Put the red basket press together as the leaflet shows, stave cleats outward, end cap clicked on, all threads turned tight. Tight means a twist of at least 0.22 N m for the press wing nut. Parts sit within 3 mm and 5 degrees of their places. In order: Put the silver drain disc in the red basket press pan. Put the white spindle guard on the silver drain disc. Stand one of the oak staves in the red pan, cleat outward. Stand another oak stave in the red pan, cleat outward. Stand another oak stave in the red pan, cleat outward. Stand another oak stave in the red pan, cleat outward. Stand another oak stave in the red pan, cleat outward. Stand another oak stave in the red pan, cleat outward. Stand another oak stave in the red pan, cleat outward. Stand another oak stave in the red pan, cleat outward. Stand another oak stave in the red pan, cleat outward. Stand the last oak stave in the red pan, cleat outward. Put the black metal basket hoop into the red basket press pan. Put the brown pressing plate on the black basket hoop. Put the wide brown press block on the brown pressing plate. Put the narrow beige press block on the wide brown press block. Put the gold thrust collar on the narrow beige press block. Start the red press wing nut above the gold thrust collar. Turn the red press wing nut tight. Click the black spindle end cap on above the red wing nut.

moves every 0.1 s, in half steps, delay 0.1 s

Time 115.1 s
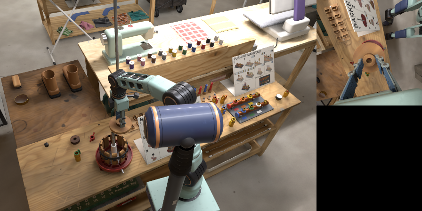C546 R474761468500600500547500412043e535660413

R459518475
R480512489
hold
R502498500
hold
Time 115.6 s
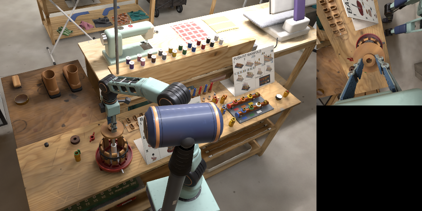C546 R466764463500600500547500412043e531662413

R500500500
R500508502
R502518502
R500520502498500500500
R500522500
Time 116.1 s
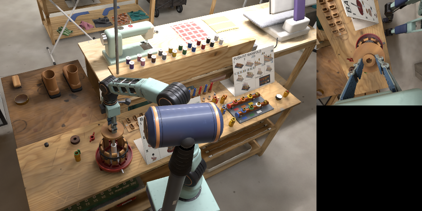C546 R466767464499600500547500412043e530662414

R500534500
R500550498
R500566498
R502580500
R500582500
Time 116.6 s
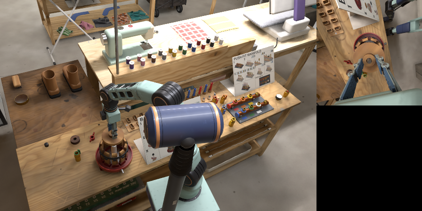C546 R466780463500600499547499412043e526664417

R500572500
R500552500
R502536500
R500518500
hold
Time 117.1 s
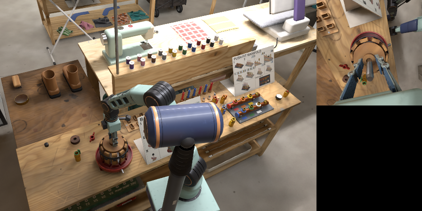C546 R466796464499600499547499412043e519669422

hold
R500500500500500500515
hold
hold
hold
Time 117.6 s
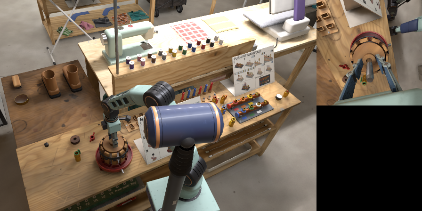C546 R466796464499600499547500412054e518669422

hold
hold
R493470497502496500500
R479444494502488500504
R441460486504468501500
R403494481506446501507
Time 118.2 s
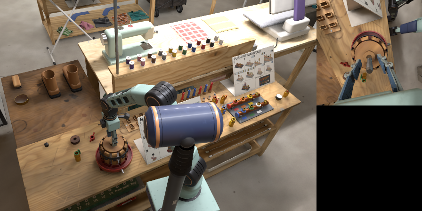C546 R464790463499600500551500414058e520668420

R384516478508436501500
R383518480509434503504
R389518495509436503500
R399520514510436500503
R406520533510434500500
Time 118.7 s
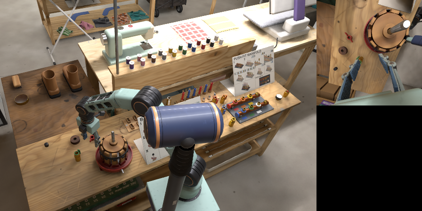C546 R435792459497600506589506455069e506677423

R416518552510436500503
R426520576512436500500
R435524589512438498503
R441538594512442498500
R450554586510446498500
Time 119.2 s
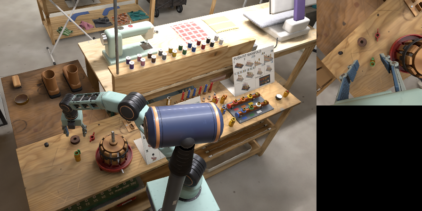C546 R413797475494599513599504515079e493696433

R463572567508458499500
R474586549508472499500
R483594529506484501500
R493592516504492501500
R499576506
